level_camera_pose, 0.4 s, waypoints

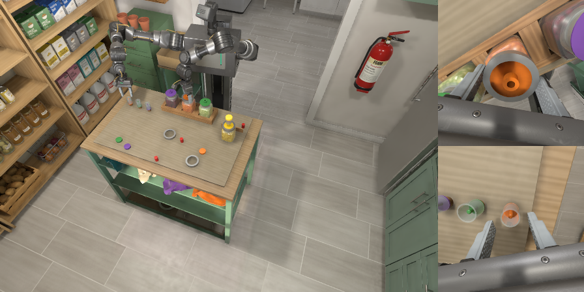R -641 1230 1352, -1 99 -14, -100 0 4, 52. L -216 1190 1281, 0 100 1, -43 -1 90, 78. Base. Camera 1341, -1 80 59, 100 1 0
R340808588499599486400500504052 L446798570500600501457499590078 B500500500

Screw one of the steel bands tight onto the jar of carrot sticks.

L446798570500600500546500589074
